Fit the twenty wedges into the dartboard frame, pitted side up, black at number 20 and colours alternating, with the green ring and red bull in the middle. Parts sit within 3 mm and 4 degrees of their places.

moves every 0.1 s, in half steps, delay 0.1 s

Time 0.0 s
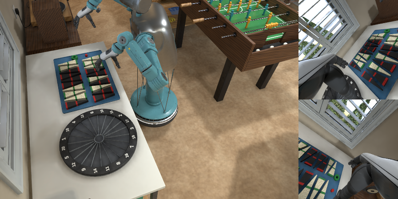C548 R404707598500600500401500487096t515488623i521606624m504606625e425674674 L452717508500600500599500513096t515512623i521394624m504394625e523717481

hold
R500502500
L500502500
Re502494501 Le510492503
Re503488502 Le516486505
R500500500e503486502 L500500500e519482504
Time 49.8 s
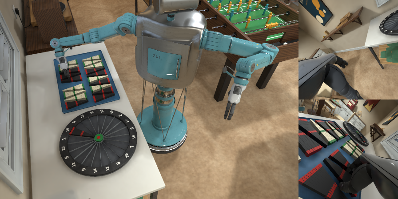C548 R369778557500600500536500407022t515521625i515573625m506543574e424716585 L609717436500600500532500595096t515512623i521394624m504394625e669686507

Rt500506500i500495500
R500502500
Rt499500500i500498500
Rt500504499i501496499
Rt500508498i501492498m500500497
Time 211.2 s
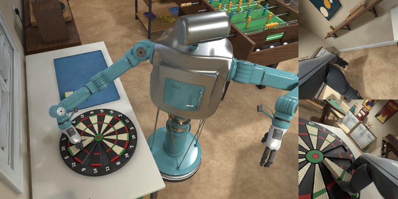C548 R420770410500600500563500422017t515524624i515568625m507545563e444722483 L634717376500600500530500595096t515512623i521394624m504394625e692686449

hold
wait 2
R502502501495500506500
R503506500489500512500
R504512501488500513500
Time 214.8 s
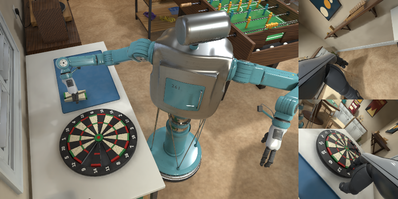C548 R403757484497600498543499410022t515521624i515572625m507543574e454718531 L634717376500600500530500595096t515512623i521394624m504394625e692686449

R475558598505508496500
R483558570504506498500
R491550536
R498540513
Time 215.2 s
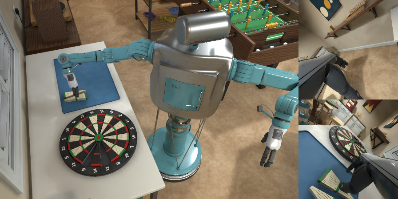C548 R398768504500600499537499407022t515521624i515572625m507543574e454716533 L634717376500600500530500595096t515512623i521394624m504394625e692686449

R499522502
R500508500
hold
hold
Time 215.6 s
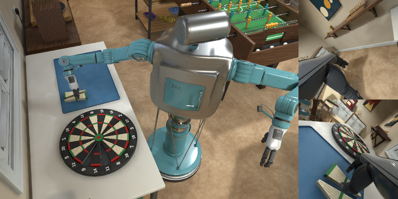C548 R397774506500600500536500407022t515521624i515572625m507543574e453716532 L634717376500600500530500595096t515512623i521394624m504394625e692686449

hold
R502518501500502500500
R500532503
R499526502500502500500
hold
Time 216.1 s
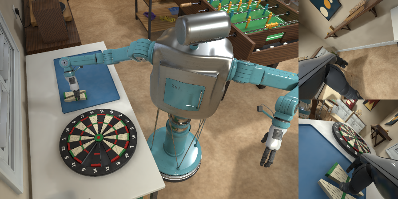C548 R397777506500600500536500407022t515521624i515572625m507543574e454717531 L634717376500600500530500595096t515512623i521394624m504394625e692686449

R500502500
hold
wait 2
Rt500504500i500497500
hold
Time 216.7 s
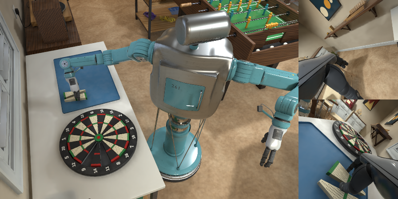C548 R397778506500600500535500406021t515521624i515572625m507543574e453718530 L634717376500600500530500595096t515512623i521394624m504394625e692686449

R500502500t500504500i500496500
Rt500499500i500501500
Rt500503500i500497500m500500499
Rt501507499i501493499m500500497
hold
Rt501508498i501492498m500500497
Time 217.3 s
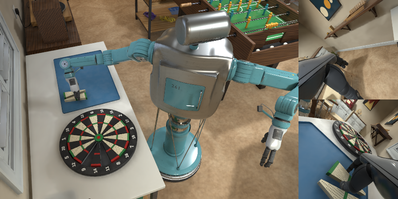C548 R397779506500600500535500406017t515525624i515569625m507543572e453718530 L634717376500600500530500595096t515512623i521394624m504394625e692686449

Rm500500497
R500498500t501508498i501492498m500500497
R500486500m500500497
R501468498500502500500m500500497
R507444488498508499500t500509499m500500497
